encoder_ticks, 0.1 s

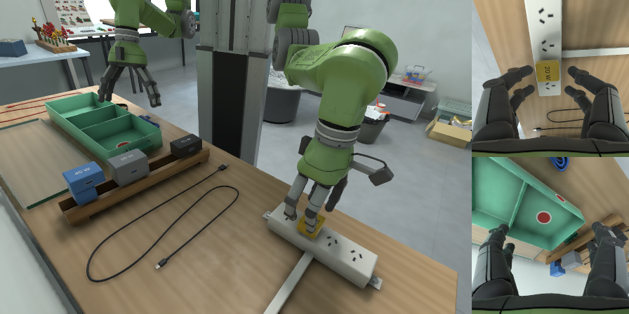R joints -1 -57 40 129 143 118 40, 295 -182 134, 28 5 -96, -19 98 0, 126, tips 18 -74 147, 18 74 147, -18 74 147, -18 -74 147. L joints 19 -4 51 57 134 128 -92, 506 341 85, 3 1 -100, 88 -47 2, 54, tips 19 35 146, 18 -36 146, -18 -35 146, -18 34 146. Torso joints 748. Base. Camera 855 276 416, -80 -20 -57, -28 96 6
2040,1405,2505,3517,3674,3395,2508,126,18,-74,147,18,74,147,-18,74,147,-18,-74,147,2259,2001,2631,2696,3575,3504,1001,54,19,35,146,18,-36,146,-18,-35,146,-18,34,146,748,0,0,2048

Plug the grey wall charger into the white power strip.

2040,1405,2505,3516,3675,3394,2508,126,18,-74,147,18,74,147,-18,74,147,-18,-74,147,2223,1963,2706,2699,3531,3573,906,55,18,35,147,18,-35,147,-18,-36,147,-18,35,147,748,0,0,2048
